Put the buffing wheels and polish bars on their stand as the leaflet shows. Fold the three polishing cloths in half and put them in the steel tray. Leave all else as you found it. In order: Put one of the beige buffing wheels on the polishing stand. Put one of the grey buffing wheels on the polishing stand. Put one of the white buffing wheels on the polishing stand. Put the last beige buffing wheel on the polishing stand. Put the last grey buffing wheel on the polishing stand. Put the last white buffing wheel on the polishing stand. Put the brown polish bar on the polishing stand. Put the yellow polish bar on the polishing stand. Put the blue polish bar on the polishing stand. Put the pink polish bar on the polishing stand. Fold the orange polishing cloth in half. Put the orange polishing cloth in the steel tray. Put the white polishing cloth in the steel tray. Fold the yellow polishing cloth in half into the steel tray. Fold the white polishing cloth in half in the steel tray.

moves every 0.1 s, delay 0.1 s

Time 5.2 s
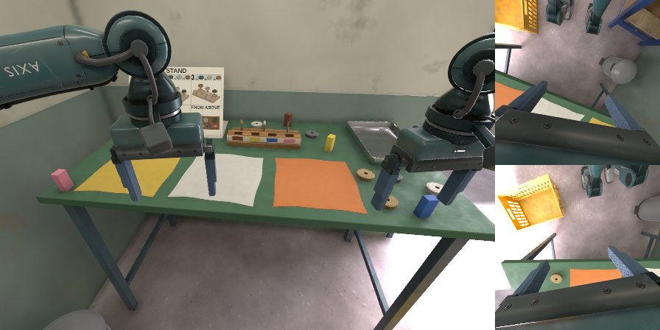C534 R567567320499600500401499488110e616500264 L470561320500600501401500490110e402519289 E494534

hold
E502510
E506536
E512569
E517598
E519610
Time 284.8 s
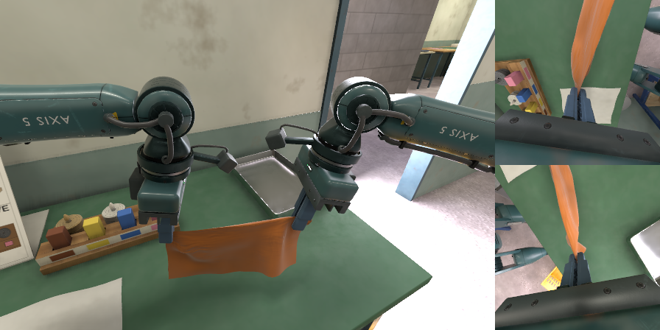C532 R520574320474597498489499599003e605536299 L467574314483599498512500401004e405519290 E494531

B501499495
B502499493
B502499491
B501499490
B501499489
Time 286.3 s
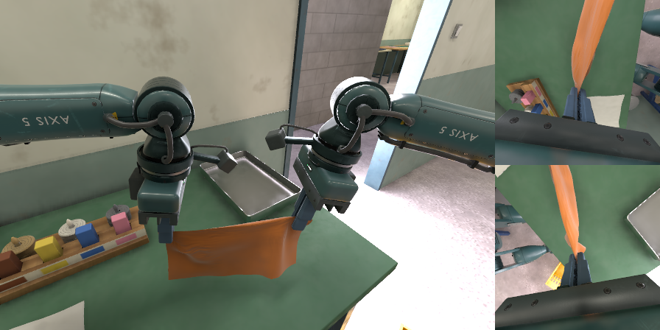C532 R520574320474597498489499599003e605536299 L467574314483599498512500401004e405519290 E494531

B503499482
B503498482
B503498482
B503498483
B503499483
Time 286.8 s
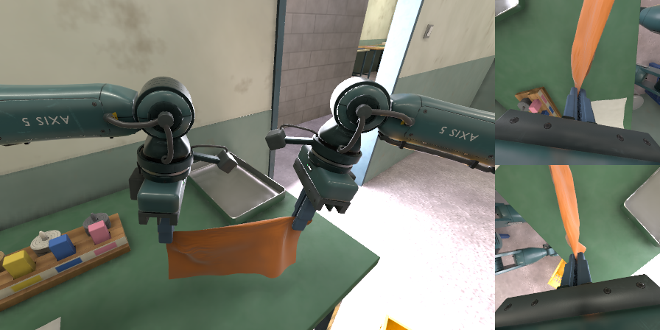C532 R520574320474597498489499599003e605536298 L466574314483599498512500401004e405519290 E494531

B503499484
B502498485
B502498486
B502499487
B502499488
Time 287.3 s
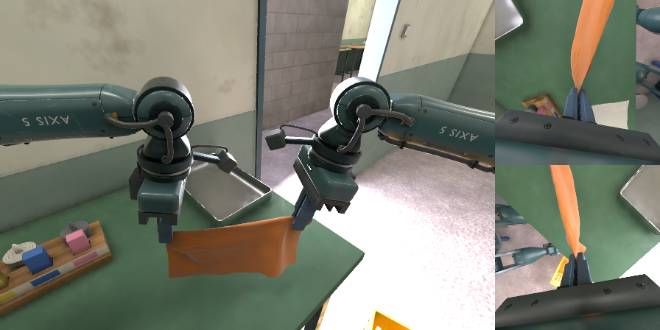C532 R520574320474597498489499599003e605536299 L466574314483599498512500401004e405519290 E494531

B502499489
B502499490
B501499492
B501499494
B501500495
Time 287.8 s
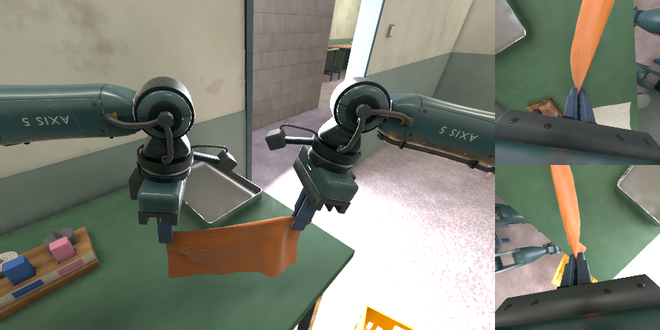C532 R520574320474597498489499599003e605536299 L467574314483599498512500401004e405519290 E494531

B501500496
hold
hold
hold
hold
R500500500 L500500500
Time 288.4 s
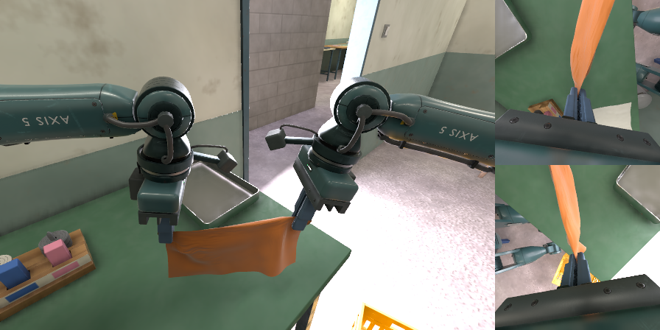C532 R520574320474597498489499599003e604536299 L467574314483599498512500401004e405519289 E494531

hold
hold
hold
hold
hold
hold
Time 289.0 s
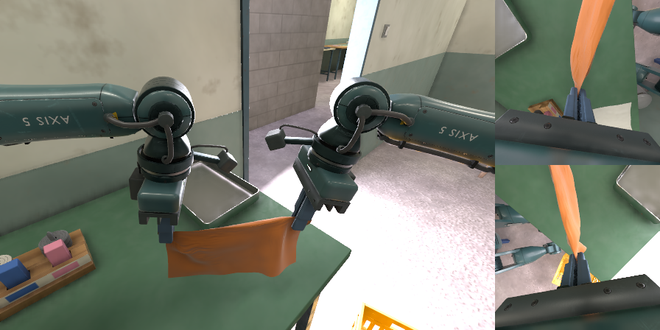C532 R520574320474597498489499599003e604536299 L467574314483599498512500401004e405519290 E494531

hold
hold
hold
R500500500 L500500500
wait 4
R499500505500502500500 L498500509501502501500
R497499511501504500500 L496500520502504502500
R495499519501507500500 L494500532504507504500
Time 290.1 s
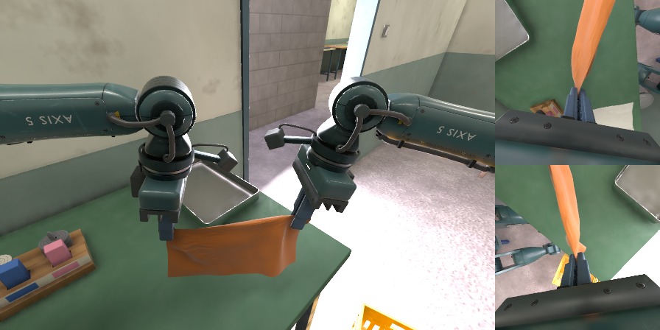C532 R519574322474597499492499600003e603536300 L466574318482598500509501400004e406519290 E494531

R493499523501509500500 L493500539505509505500
R493500524501510500500 L493501542506510505500
R492500524502510500500 L492501542506510504500
R491499524502510500500 L493500543507510504500
R491499524502510500500 L493500543508510504500
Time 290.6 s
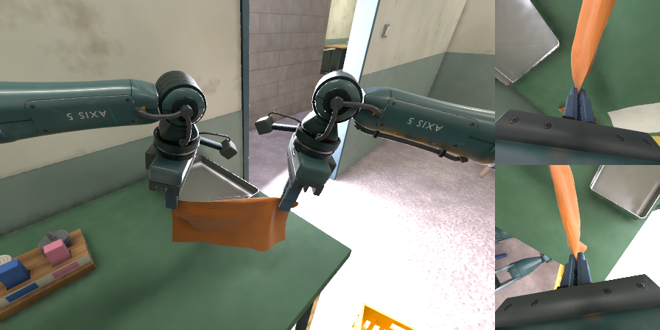C532 R515574334474597505509497600003e597535304 L462574339475596513492511401003e411520293 E494531

R491499524502510500500 L494501542508510504500
R491499523502510500500 L494500540508509503500
R490499523502510500500 L494500540508509502500
R490500523501510500500 L493501540508509502500
R489500523501509499500 L493501540509509502500
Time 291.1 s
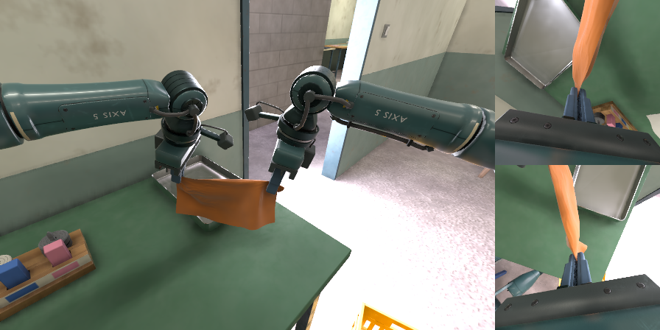C532 R510574347476596512527495596003e589534308 L459574361474592530474524406003e415522296 E494531

R489500522502509499500 L494500539509508502500
R489499521502510500500 L495500537509508502500
R489499521502510500500 L495500537510508501500
R488500521502509499500 L495501537510508500500
R488501521502509499500 L494501536509508500500
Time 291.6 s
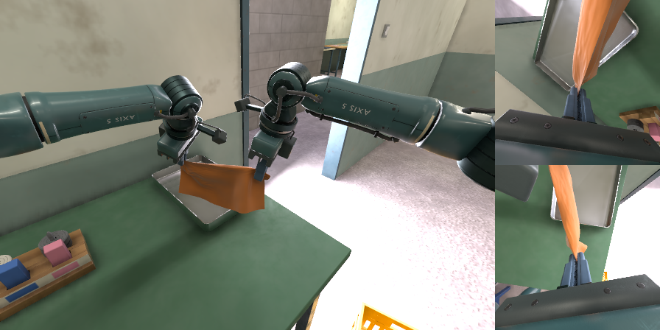C532 R503574358480596518543492590003e579533312 L456574381478584549461538416003e418526298 E494531

R488501520502509500500 L495502535509508500500
R488501520502509500500 L495501535510508499500
R487501520502510499500 L495502535510507499500
R486502520501510499500 L495502534510507498500
R486502520501509499500 L496503533510507498500
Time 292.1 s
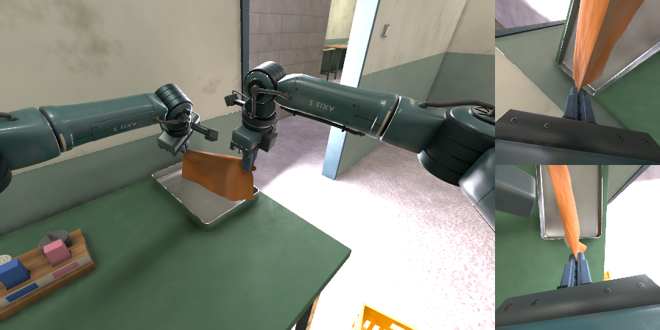C532 R496575369485596523558489581003e567532315 L454575399487575564451551430003e421532300 E494531

R486502520502509499500 L495502533510507497500
R486502519502509499500 L496503532510507497500
R486501519502509499500 L497503530510506496500
R489502515501507500500 L497502525508505497500
R492501511501505500500 L498501518506503498500
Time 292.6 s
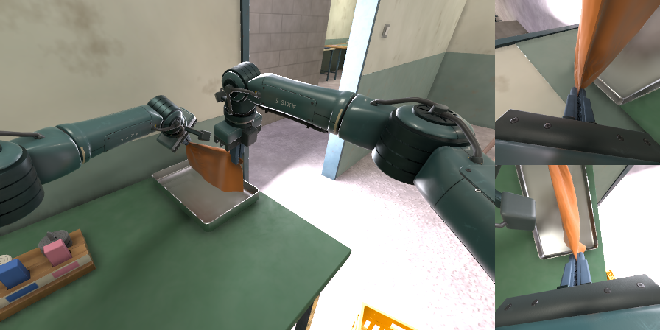C532 R489576379491596527569487571003e551532315 L452576415499564577447565445003e426540302 E494531

R496501506 L499500509
L500500503502501499500
hold
L499500500500500500500
hold
